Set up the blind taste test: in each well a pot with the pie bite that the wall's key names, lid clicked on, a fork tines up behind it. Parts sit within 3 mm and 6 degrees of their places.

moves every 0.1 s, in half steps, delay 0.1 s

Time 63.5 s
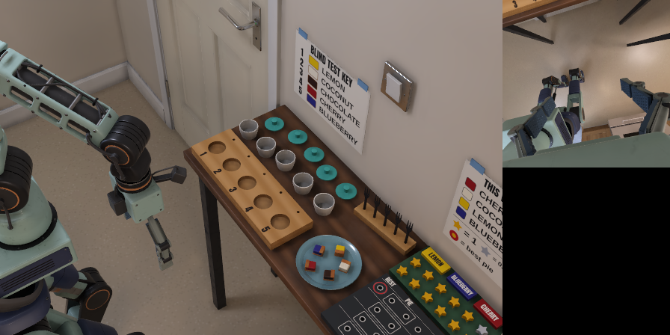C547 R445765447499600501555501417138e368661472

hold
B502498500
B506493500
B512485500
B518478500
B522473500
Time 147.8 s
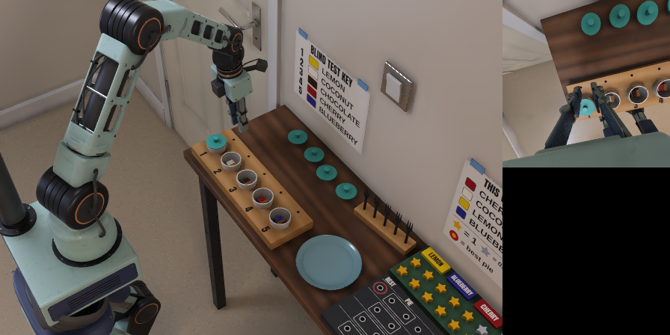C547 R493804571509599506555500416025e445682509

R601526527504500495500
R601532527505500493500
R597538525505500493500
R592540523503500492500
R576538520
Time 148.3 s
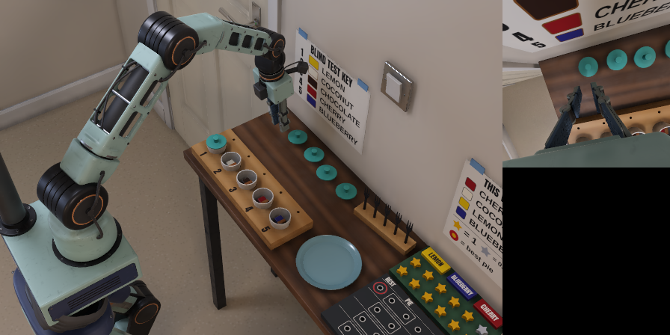C547 R519813578513599508555500416025e460698516

R550530514503500497500
R529518509503500497500
R511508504
hold
hold
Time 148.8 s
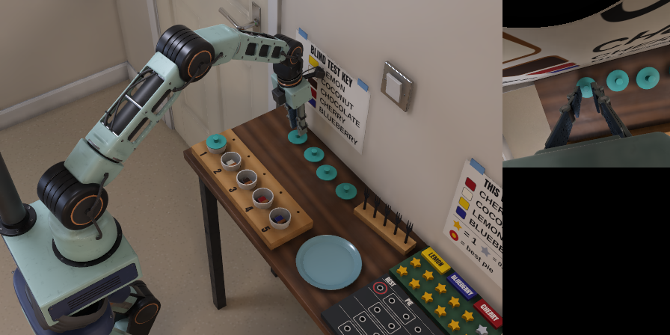C547 R527817580514599509555500416025e464705518

hold
hold
R502510501
R502518501
R502524501
R499522502
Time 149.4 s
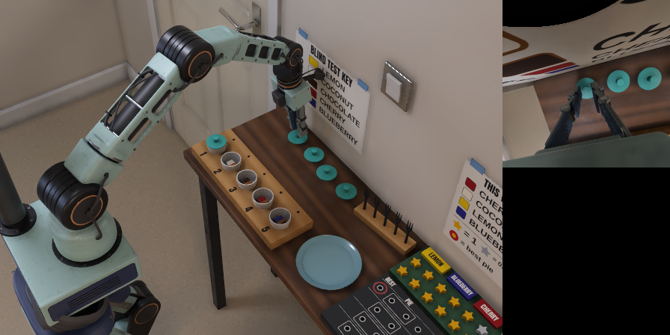C547 R527820580514599509555500416025e465706518

R499518502
R500510500
R500504500
hold
hold
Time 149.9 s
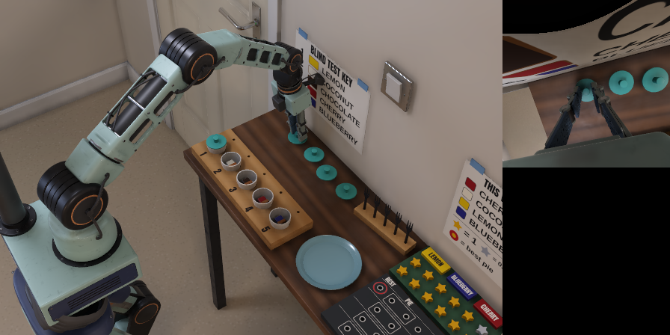C547 R527823580514599509555500416025e465708519

R500500500500500500488
hold
hold
hold
R498488499500500500496
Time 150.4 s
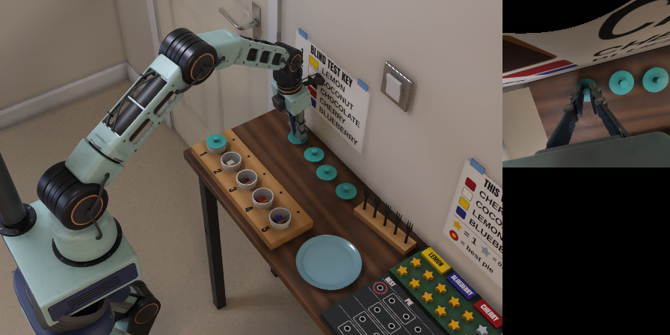C547 R527823580514599509555500416015e465708519

R495468496
R481450487
R459442472
R438444460
R425454449
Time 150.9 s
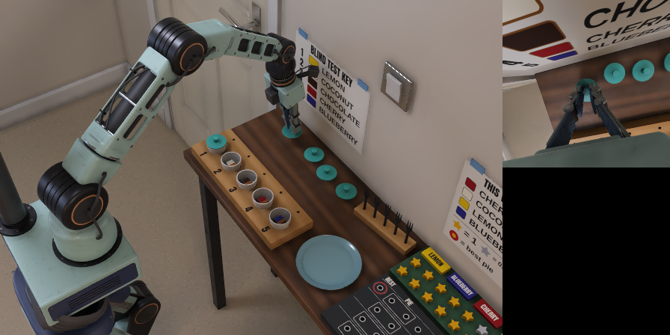C547 R519811575515598510555500416014e458694513

R420470445
R420480445
R418486444
R415490443
R420496445
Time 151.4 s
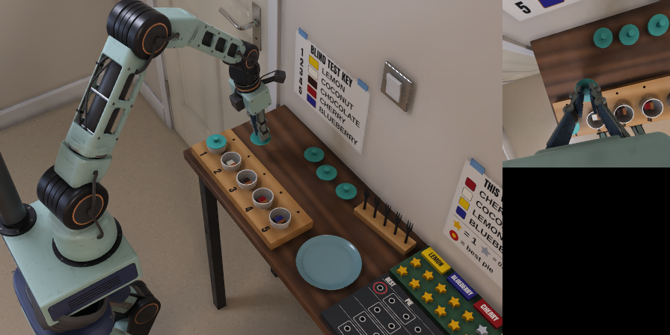C547 R496805560515598510555500416014e443677503

R426502447
R438506456
R454506470
R474504484
R491502495
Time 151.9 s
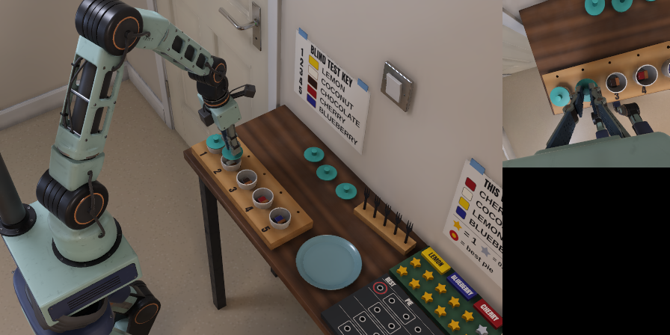C547 R482805550515598509554500416014e435671497

hold
hold
R500500500
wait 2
R499514502
R499526502
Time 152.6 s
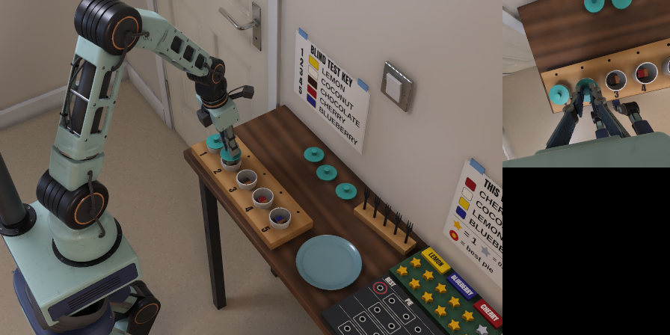C547 R482806549515598509554500416014e435671497

R499524502
R499516502
R500516500
R500518500
R500522500
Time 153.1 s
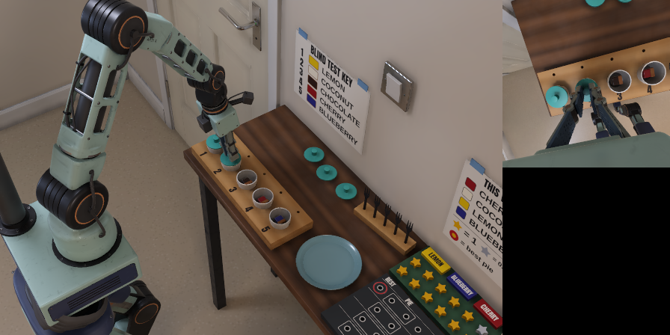C547 R482811550515598509555500416015e437673500

R500530500
R500528500
R500526500
R500514500
R498500499
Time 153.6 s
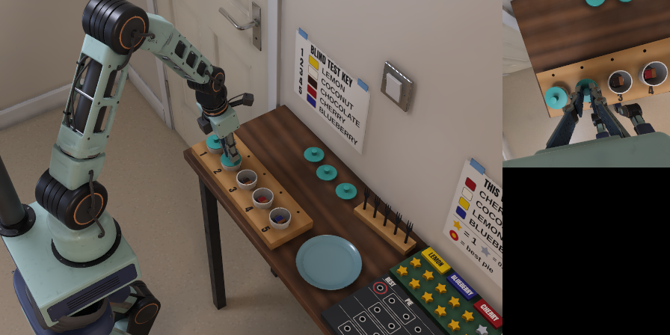C547 R482812550515598509554500416015e437674501

R498498499
hold
hold
hold
R500500500500500500510
hold
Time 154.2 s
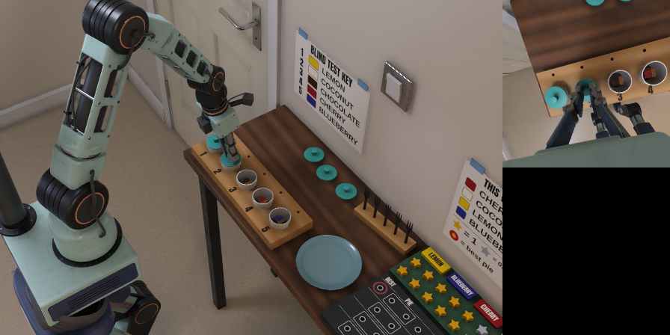C547 R481812550515599509554500416014e437673501

hold
hold
R500488500
R500464500
R521452506
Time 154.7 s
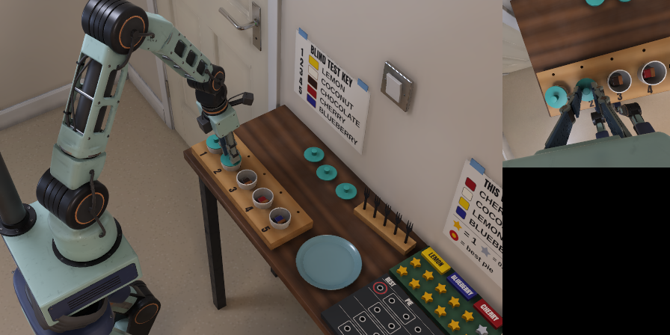C547 R481808550515598509554500416025e435672498

R555460512
R584480520
R598498523
R602512523
R602520523
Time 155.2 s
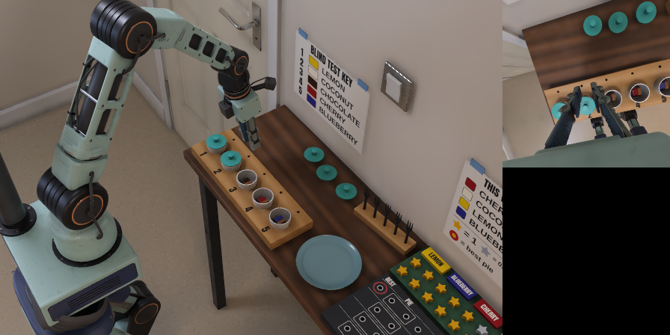C547 R500803554514599509555500416025e446677500

R604528525
R599532526
R597536525
R592540521
R574538519
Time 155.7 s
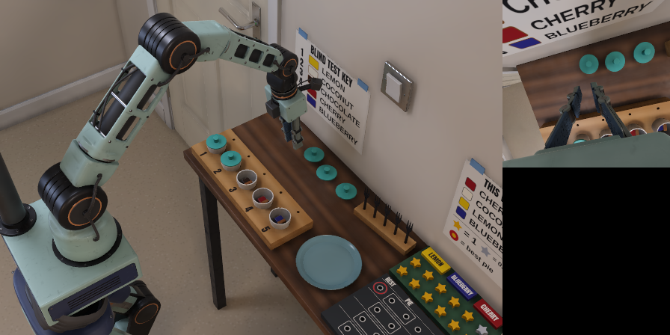C547 R528811561513599509555500416025e464695507

R549530512
R527518508
R509508503
hold
hold
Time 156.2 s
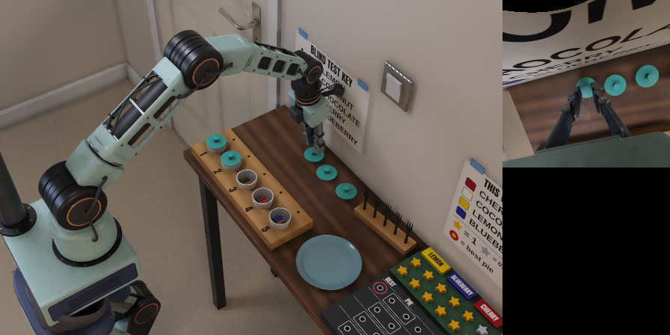C547 R537817563514599509555500416025e469702509

R500500500
hold
hold
R500510500
R501520503
R501524503
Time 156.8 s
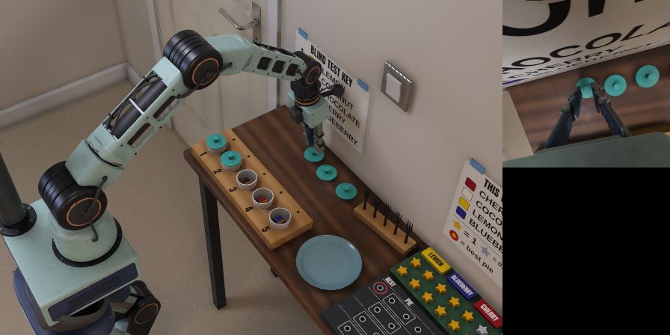C547 R537819563514599509555500416025e470703510

R501522503
R500516500
R500512500
hold
hold
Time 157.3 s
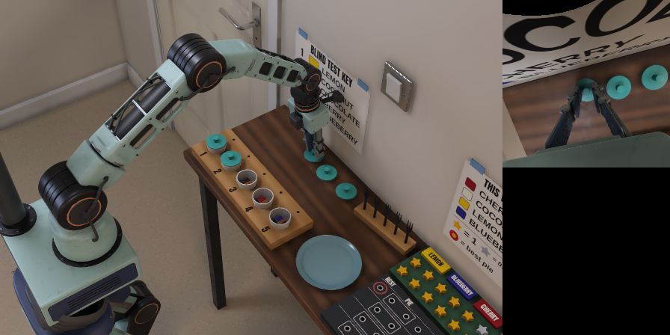C547 R537823563514599509555500416025e470705510

hold
R500500500500500500488
hold
hold
hold
R498488499500500500496
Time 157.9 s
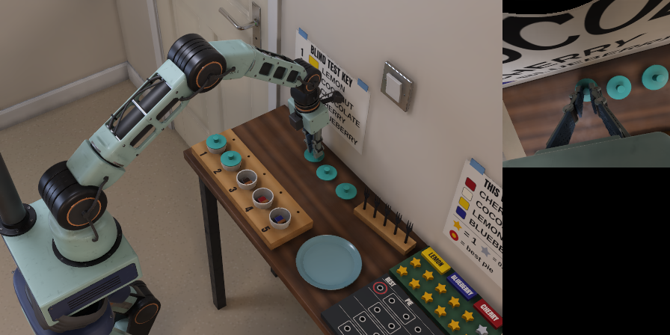C547 R537823563514599509555500416015e470705510

R495468496
R481450487
R459442472
R440446461
R426456451
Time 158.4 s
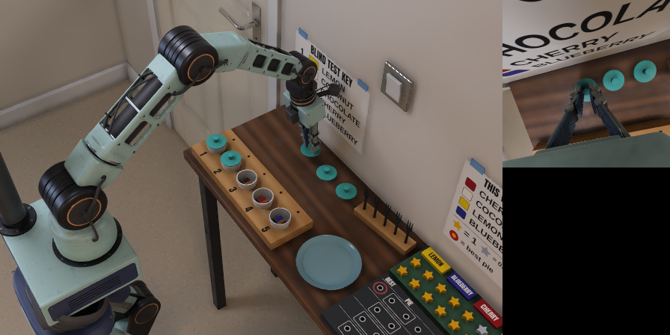C547 R531812559515598510555500416014e463692505

R421470449
R418478446
R416486445
R414492445
R418496446
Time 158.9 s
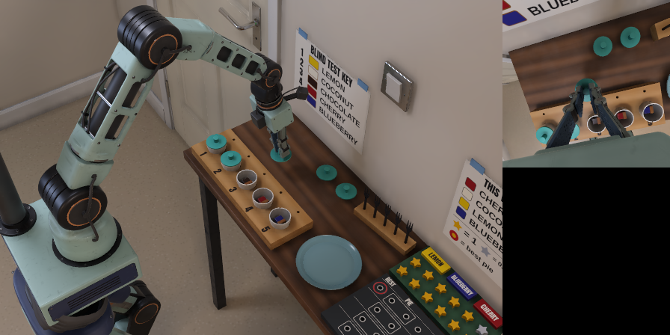C547 R509805545515598510555500416014e447676495

R423500448
R437504457
R455506471
R476506485
R489504494
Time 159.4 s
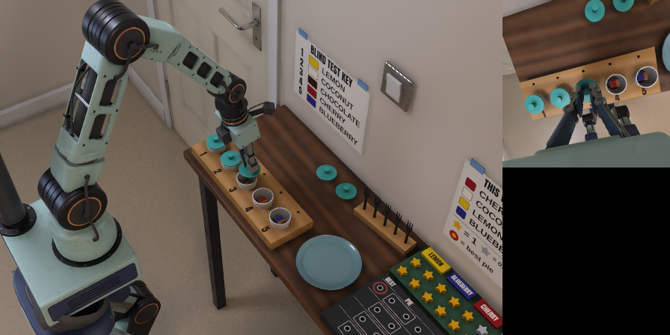C547 R492806534515598510554500416014e439670489

hold
R500500500
hold
hold
R500512500
R500524500
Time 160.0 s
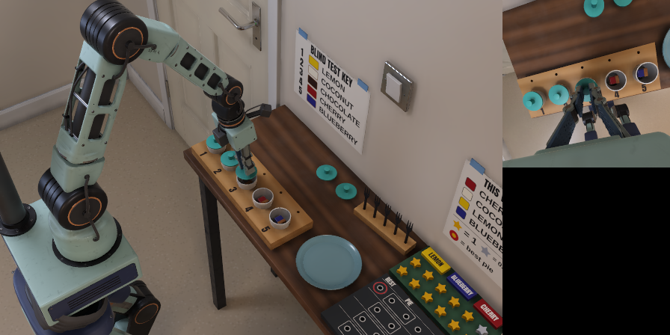C547 R492806534514599509554500416014e439670490

R502526501
R502518501
R500514500
R497516501
R497524501
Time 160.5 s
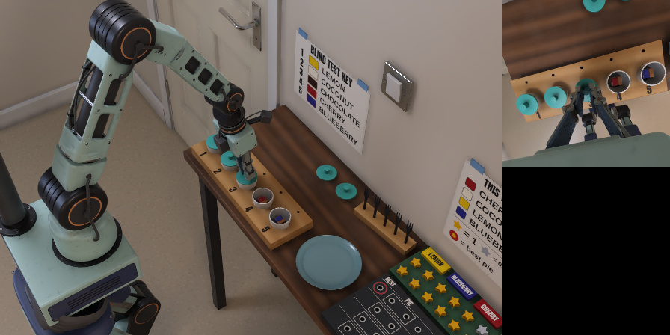C547 R492811534515598509554500416015e442672492

R498532499500498500500
R500530500
R500528500
R500516500
R500504500
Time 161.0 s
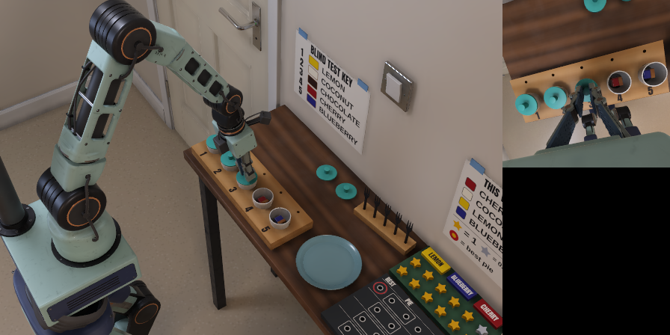C547 R492812534515598510555500416015e442672492

R500500500
hold
hold
R500502500500500500510
hold
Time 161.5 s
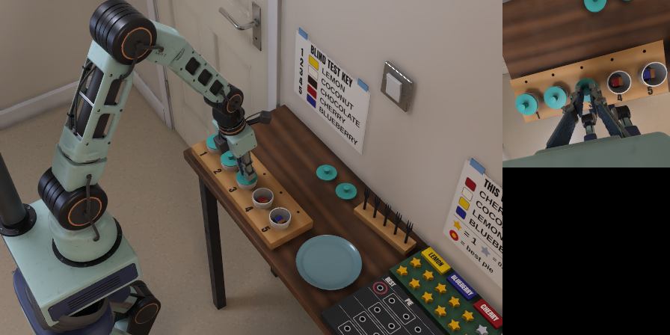C547 R492812534515598510555500417016e442672492

hold
hold
R500490500
R500468500
R519456505
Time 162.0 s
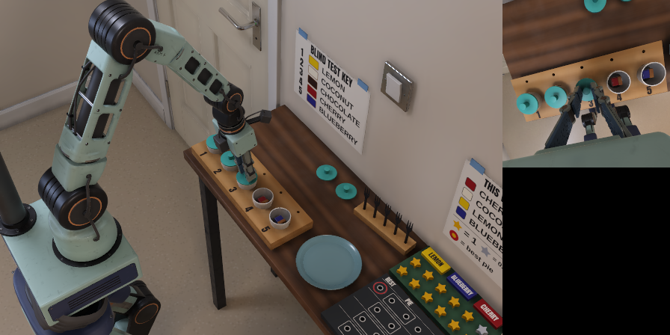C547 R492809534515598510555500417025e440671491

R553462513499500502500
R582480520499500504500e546522502
R596498523497500503500e564536513
R599512522497502503500
R595520525
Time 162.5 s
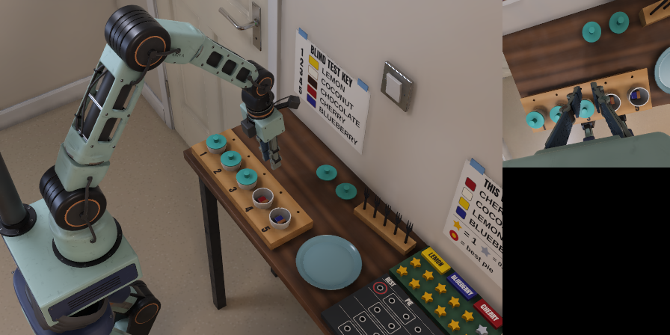C547 R513804539512599508555500416025e452677492

R598526523499500502500
R596530523
R590536521499500502500
R582538520
R568536517498500499500
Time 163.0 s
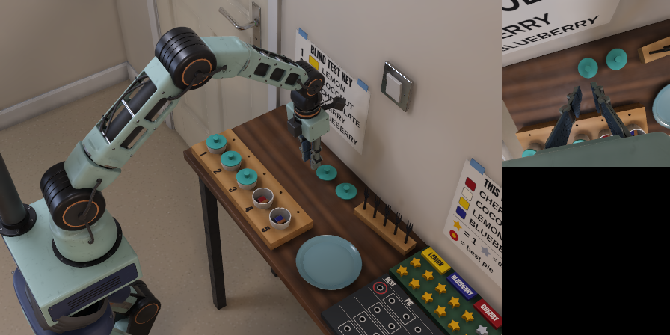C547 R538813544508599506555501416025e470696498

R546528513
R526516510
R512506502
hold
hold
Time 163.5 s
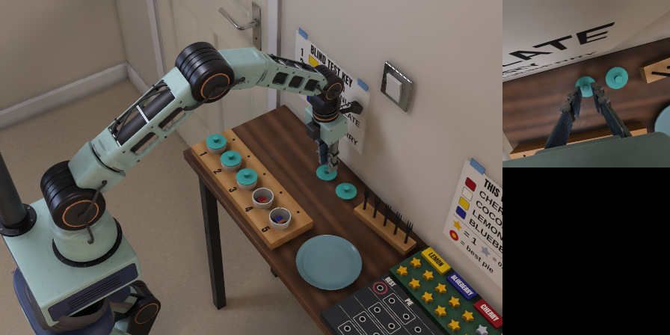C547 R545817546509599506555500416025e475703501

hold
hold
R499508502
R499518504
R499524502
R500522500
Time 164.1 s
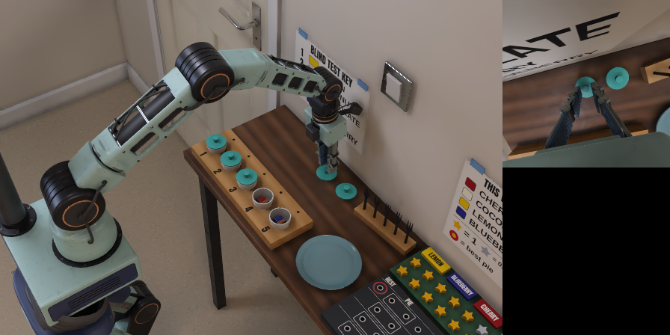C547 R544820547509599506555500416025e475704501

R500518500
R500512500
hold
hold
R500500500
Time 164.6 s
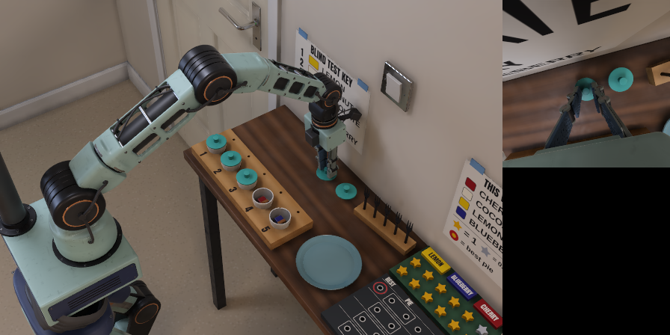C547 R544823546509599506555500416025e476705502

hold
R500500500500500500488
hold
hold
hold
R500500500500500500496
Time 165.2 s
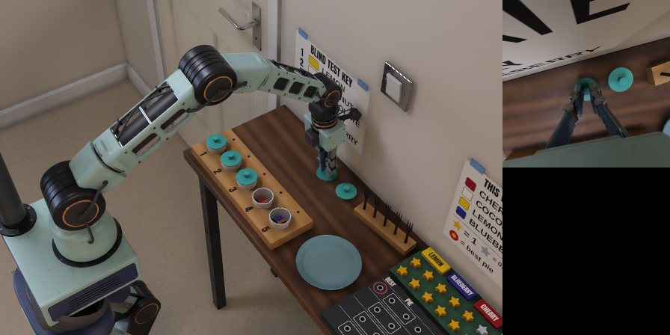C547 R544823546509599506555500416015e476705502

hold
R500496500
R498480499
R491460495
R473446481
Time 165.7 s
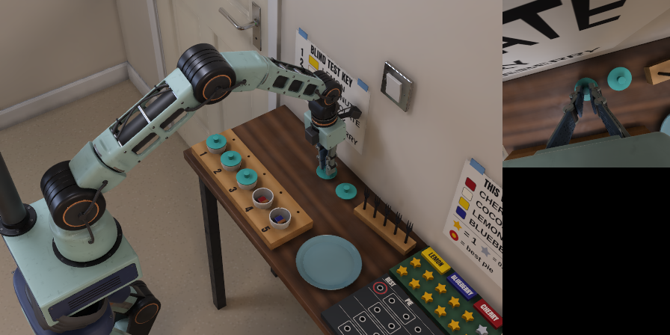C547 R544819546509599506555500416014e474702501

R454442468
R437450457
R428462452
R423474448
R421482447
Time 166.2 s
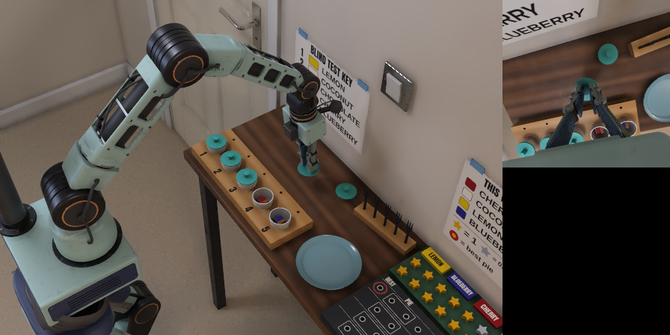C547 R525806533510599506555500416014e461684492

R420490445
R422494446
R427498450
R433502456
R449506466
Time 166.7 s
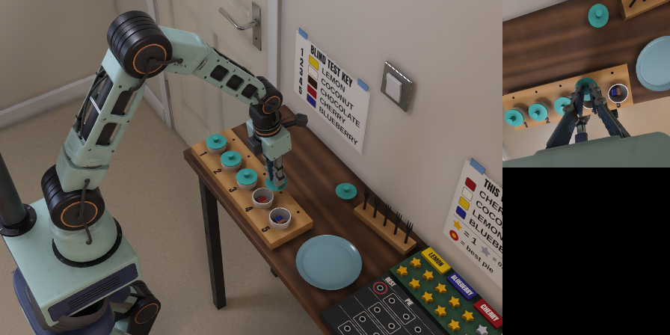C547 R506805521510599506555500416014e447672484

R468506477
R485504488
R495502496499500502500
hold
hold
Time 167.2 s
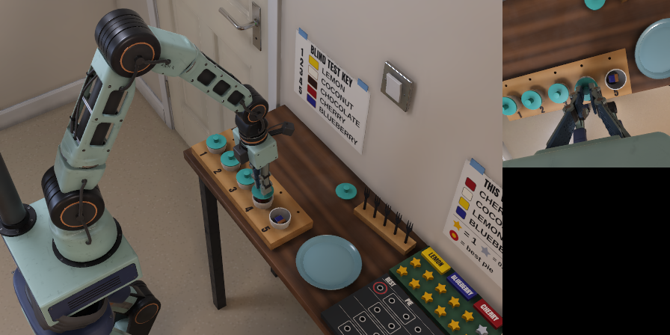C547 R502806518509599506555500416014e445671483

hold
R499512502
R499524502
R501524503
R502516501
